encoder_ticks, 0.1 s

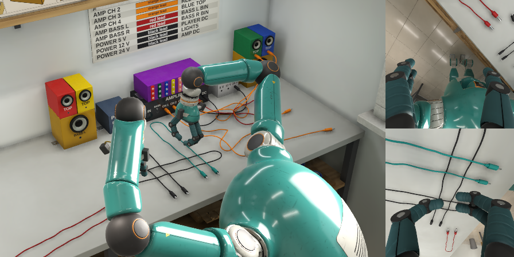R joints 83 112 -26 128 122 -89 -106, 378 -296 90, 7 15 -99, -91 41 0, 20, tips 0 -19 129, 12 18 130, -12 18 130. L joints 157 74 -73 105 -47 113 -14, 372 167 258, 0 0 -100, 0 -100 0, 126, tips 0 75 145, 12 -74 147, -12 -74 147. Torso joints 325. Base. Camera -77 1245 1231, 22 -80 -56, -96 -27 2
2994,3317,1751,3501,3437,1039,842,20,0,-19,129,12,18,130,-12,18,130,3832,2893,1217,3246,1518,3331,1889,126,0,75,145,12,-74,147,-12,-74,147,325,0,0,2048

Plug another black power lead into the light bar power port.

3026,3198,1779,3521,3428,967,755,20,0,-19,129,12,18,130,-12,17,130,3831,2893,1217,3245,1517,3331,1888,126,0,75,145,12,-74,147,-12,-74,147,325,0,0,2048
